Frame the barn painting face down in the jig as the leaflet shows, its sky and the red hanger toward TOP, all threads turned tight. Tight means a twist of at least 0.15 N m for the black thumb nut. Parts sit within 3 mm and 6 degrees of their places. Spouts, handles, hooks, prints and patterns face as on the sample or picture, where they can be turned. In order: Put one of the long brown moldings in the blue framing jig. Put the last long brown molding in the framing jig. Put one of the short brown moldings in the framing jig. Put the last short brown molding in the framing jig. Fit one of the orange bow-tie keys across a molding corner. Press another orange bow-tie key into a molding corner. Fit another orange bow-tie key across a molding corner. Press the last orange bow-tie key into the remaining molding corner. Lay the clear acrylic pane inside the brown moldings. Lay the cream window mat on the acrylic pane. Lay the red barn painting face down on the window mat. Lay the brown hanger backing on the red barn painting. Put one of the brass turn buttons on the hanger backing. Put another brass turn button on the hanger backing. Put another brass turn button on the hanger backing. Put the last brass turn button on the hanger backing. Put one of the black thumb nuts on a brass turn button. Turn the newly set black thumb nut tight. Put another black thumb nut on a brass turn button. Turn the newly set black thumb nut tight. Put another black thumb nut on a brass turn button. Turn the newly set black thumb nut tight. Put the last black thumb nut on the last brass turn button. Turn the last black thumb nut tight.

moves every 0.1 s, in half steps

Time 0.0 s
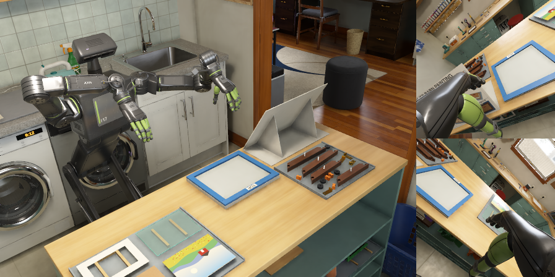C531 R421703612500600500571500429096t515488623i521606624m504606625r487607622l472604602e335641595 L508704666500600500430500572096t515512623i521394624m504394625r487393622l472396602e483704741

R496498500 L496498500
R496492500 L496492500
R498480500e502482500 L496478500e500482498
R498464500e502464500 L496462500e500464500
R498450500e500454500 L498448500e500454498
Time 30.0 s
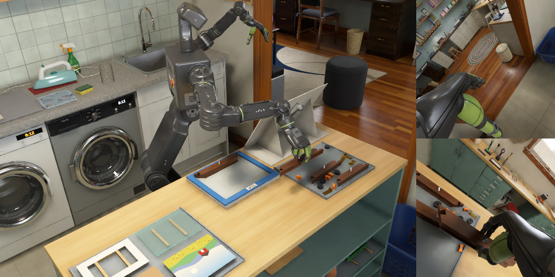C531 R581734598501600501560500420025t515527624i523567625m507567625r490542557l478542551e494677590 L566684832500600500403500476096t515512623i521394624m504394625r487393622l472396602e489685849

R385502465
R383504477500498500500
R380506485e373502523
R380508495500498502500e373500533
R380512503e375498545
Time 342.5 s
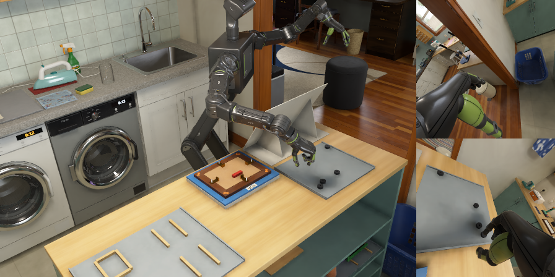C531 R588737594500600500600500505018t515523624i515570625m507543574r490541566l478539560e500685632 L669684798500600500407500536096t515512623i521394624m504394625r487393622l472396602e615684857

R618508507498534500500
R594538506498528500500
R564566504498520500500
R530570501
R506556502
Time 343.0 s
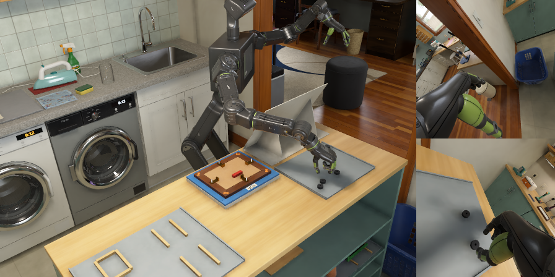C531 R607750594499600500599501486019t515523624i515570625m507543574r490541566l478539560e517695633 L670684799500600500407500536096t515512623i521394624m504394625r487393622l472396602e615684857

R496530500
hold
hold
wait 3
R500496502
hold
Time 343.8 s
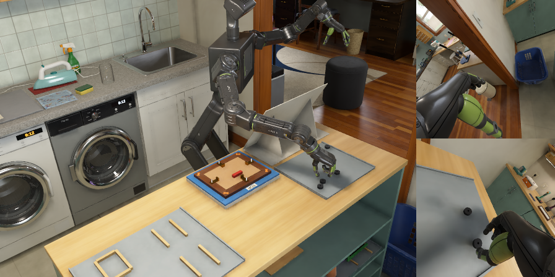C531 R607753594500600500599500486019t515523624i515570625m507543574r490541566l478539560e518696633 L669684799500600500407500536096t515512623i521394624m504394625r487393622l472396602e615684857

hold
R498498502
hold
R498500502
R496512502
R494526502500502500500e502504502
R494530502
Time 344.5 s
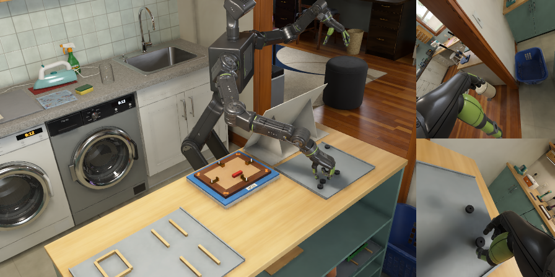C531 R606756594500600500599500486019t515523624i515570625m507543574r490541567l478539560e518697633 L669684799500600500407500536096t515512623i521394624m504394625r487393622l472396602e615684857

R496524502
R498514502
hold
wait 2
Rt500505500i499496500
hold
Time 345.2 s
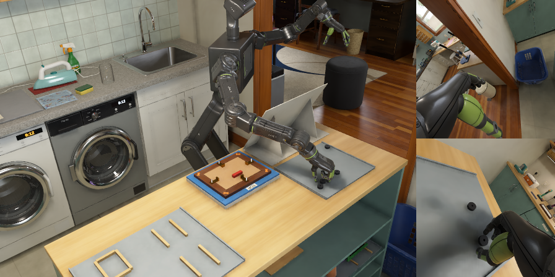C531 R606760594500600500599500485017t515524624i515570625m507543574r490541566l478539560e518698634 L669684799500600500407500536096t515512623i521394624m504394625r487393622l472396602e615684857

Rt500505500i500496500
Rt500504500i500495500
Rt500504500i500495500
Rt500501500i500497500
Rt501503499i501496499r500500499l500500499
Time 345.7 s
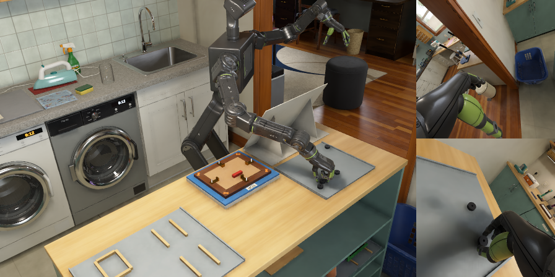C531 R606760594500600500599500485010t515529625i515565626m507543574r490541566l478539560e518698634 L669684799500600500407500536096t515512623i521394624m504394625r487393622l472396602e615684857

Rt501508498i501492498m500500497r500500497l501501498
Rt501511497i502490497l501501497
Rm500500497r500500497
Rt501512497i502489497m500500497r500500497l501500498
Ri501489497m500500497r500500497l500500498
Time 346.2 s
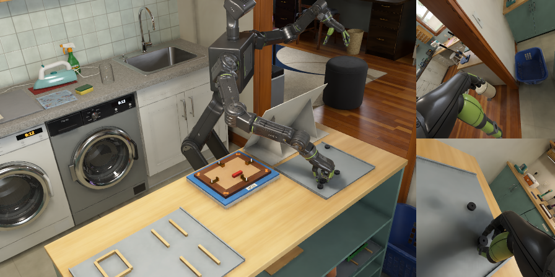C531 R606760594500600500599500485008t515530624i516563625m507544570r490541563l479540557e518698634 L669684799500600500407500536096t515512623i521394624m504394625r487393622l472396602e615684857

R498486504m500500497r500500497l500500498
R498466504m500500497r500500497l500500498
R498438502
R498414500m500500497r500501497l500501498
R498414502
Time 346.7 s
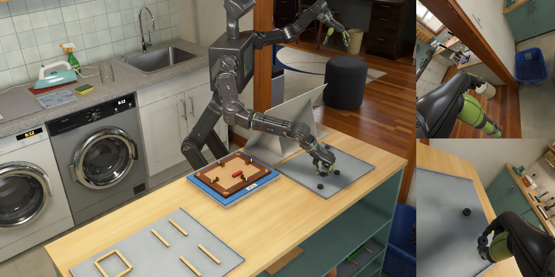C531 R606751594500600500599500485008t515530624i515563625m507544567r490540559l479540554e516694632 L669684799500600500407500536096t515512623i521394624m504394625r487393622l472396602e615684857

R498434502m500500497l500501498
R498460502m500501498r499501498
R500482502
hold
R498498502
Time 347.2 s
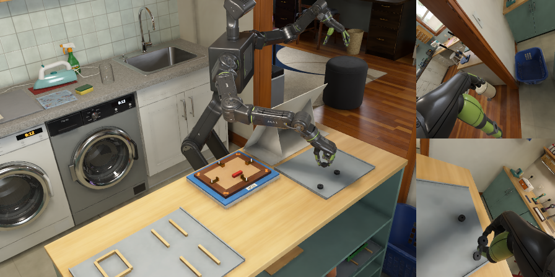C531 R606739594500600500599500485009t515530624i515563625m507545563r490542556l478541551e516691632 L669684799500600500407500536096t515512623i521394624m504394625r487393622l472396602e615684857

hold
R486494506500494498500
R464490513500482498500
R435486522500468500500
R405482531500454500500
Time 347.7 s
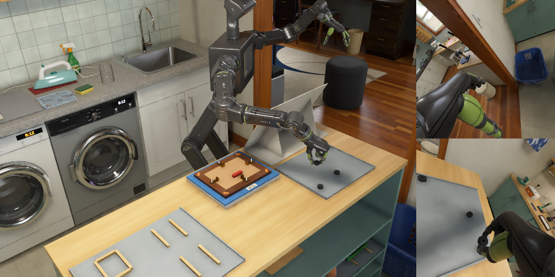C531 R597737597500600499600500502009t515530624i515563625m507545563r490542556l478541551e509689631 L670684799500600500407500536096t515512623i521394624m504394625r487393622l472396602e615684857

R387480535500446500500
R381480537502440500500
R381482539502440500500
R383484539502440500500
R381488541500440500500
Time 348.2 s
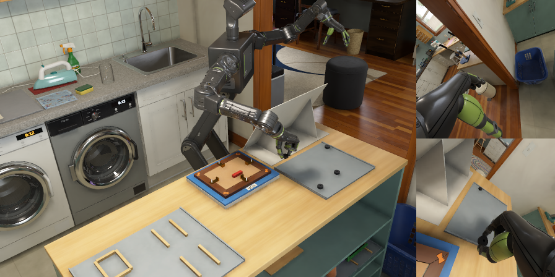C531 R565733607501600499585500553009t515530624i515563625m507545563r490542556l478541551e488677634 L669684799500600500407500536096t515512623i521394624m504394625r487393622l472396602e615684857

R381494541500440500500e446452519
R379496539502440500500e455460521
R379498539502438500500
R379504539502438502500
R379508539502440502500
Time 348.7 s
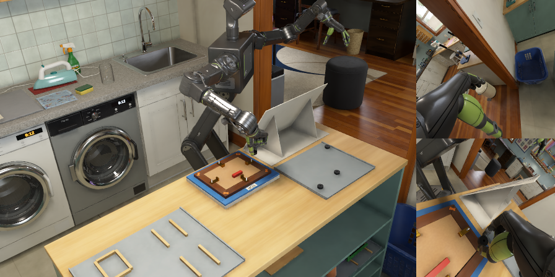C531 R534734617501600500544500590009t515530624i515563625m507545563r490542556l478541551e475664640 L669684799500600500407500536096t515512623i521394624m504394625r487393622l472396602e615684857

R379510539500440502500
R379512541500440502500
R383518541500442502500
R387526537500444502500
R409534528500454502500
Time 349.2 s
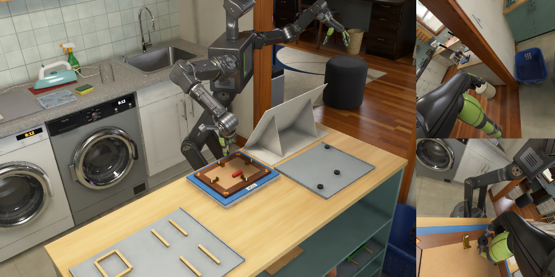C531 R504739626501600500493500600009t515530624i515563625m507545563r490542556l478541551e466654648 L669684799500600500407500536096t515512623i521394624m504394625r487393622l472396602e615684857

R446540517502474502500
R478534509502490502500
R494516502500496502500
hold
R500498502
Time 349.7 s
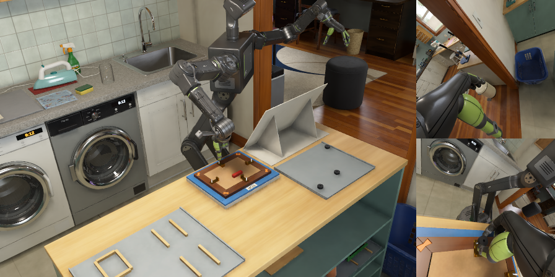C531 R499745628500600500485500599009t515530624i515563625m507545563r490542556l478541551e466655648 L669684798500600500407500536096t515512623i521394624m504394625r487393622l472396602e615684857

hold
hold
hold
R500500502
R498506502
R498508502
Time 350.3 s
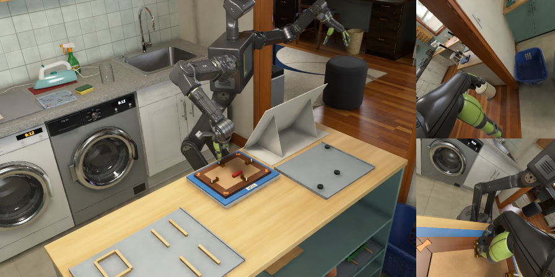C531 R499746628500600500485500599009t515530624i515563625m507545563r490542556l478541551e466655647 L669684799500600500407500536096t515512623i521394624m504394625r487393622l472396602e615684857

R498506502
R500504502
R500502504
R500500504
R500500504
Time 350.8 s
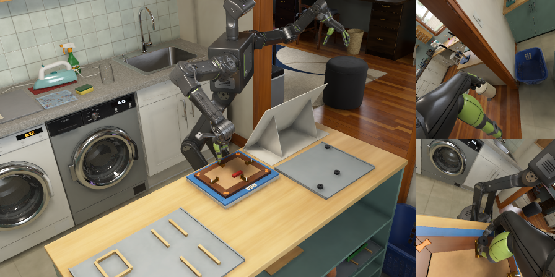C531 R499747628500600500485500599009t515530624i515563625m507545563r490542556l478541551e467655647 L669684799500600500407500536096t515512623i521394624m504394625r487393622l472396602e615684857

R502500502
R500500502
R496500502
R496500500
R500500500
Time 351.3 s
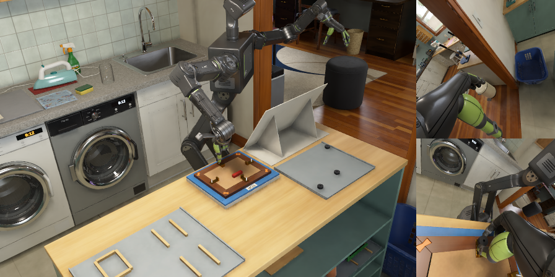C531 R499748628500600500485500599009t515530624i515564625m507545563r490542556l478541551e467656647 L669684799500600500407500536096t515512623i521394624m504394625r487393622l472396602e615684857

R500502502
hold
R498502502
R500502502
R500504502
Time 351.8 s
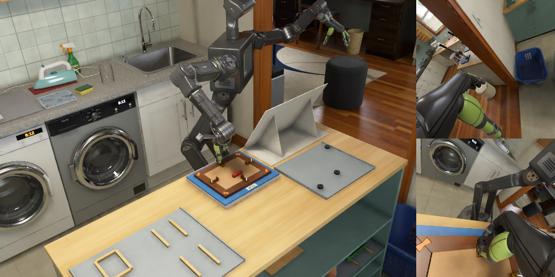C531 R499749628500600500485500599009t515530624i515564625m507545563r490542556l478541551e467656646 L669684799500600500407500536096t515512623i521394624m504394625r487393622l472396602e615684857

R498506502
R498506500
R500506500
hold
hold
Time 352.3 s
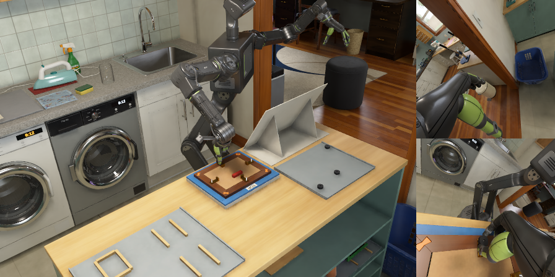C531 R499750628500600500485500599009t515530624i515564625m507545563r490542556l478541551e468657646 L669684799500600500407500536096t515512623i521394624m504394625r487393622l472396602e615684857

R498500502500516498500
R498500502500536498500t503515496i503484495r500501500l500501500
R500500502500564500500t503516495i503483494
R500500502500588500500t503517495
R498500502500602500500
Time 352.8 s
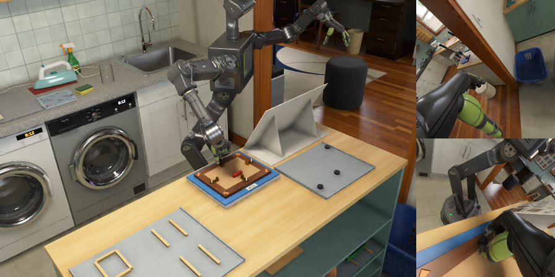C531 R499751628500600500537500593008t515530624i516563625m507545563r490543556l478542551e464655649 L669684799500600500407500536096t515512623i521394624m504394625r487393622l472396602e615684857

R498500500498606500500e437506554
R498500502500606500500e416528574
R498502502500604498500e414536586
R500502502500604498500
R500502502500604500500e452496575
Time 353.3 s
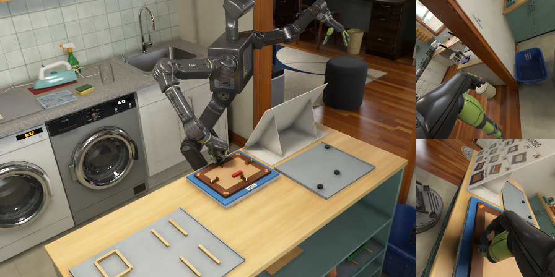C531 R500750628500600500597500524008t514531624i516563625m507545563r490543556l478542551e447658667 L669684799500600500407500536096t515512623i521394624m504394625r487393622l472396602e615684856

R500502500500604500500
R500502500500598500500
R498500500500562500500t505517495i502484495
Re496496512
hold
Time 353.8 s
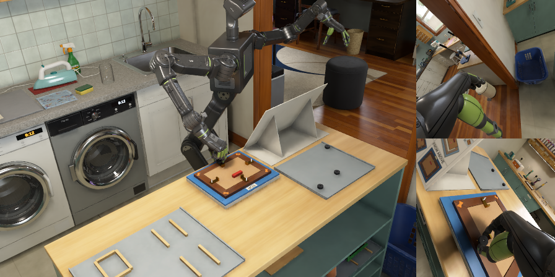C531 R500750628500600500595500468008t516531624i515563625m507545563r490543556l478542551e442653677 L669684799500600500407500536096t515512623i521394624m504394625r487393622l472396602e615684857

hold
R498502500500492500500t502512496i502487496
R498502500500478500500t500504499i500496499
R498502500500446500500t499499500i500501500e498532484
R500502500498414500500t499496500i500503500
